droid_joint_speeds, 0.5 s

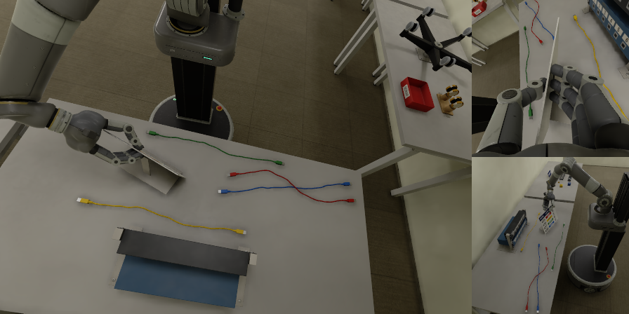R joints 6 50 -33 99 25 109 -77, 538 -71 185, -4 77 -64, 89 -26 -37, 0, tips 0 -14 175, 30 8 177, 0 8 177, -30 8 177. Torso joints 766. Base. Camera 801 163 820, -42 12 -90, -11 98 18

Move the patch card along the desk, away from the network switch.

[0.31, 0.05, 0.06, -0.24, -0.41, 0.26, -0.21, 1.00, 0.000, 0.000, 0.000, 0.000, 0.000, 0.000, 0.000, 0.000, 0.000, 0.000, 0.000, 0.000, 0.001, 0.000, 0.000, 0.000]
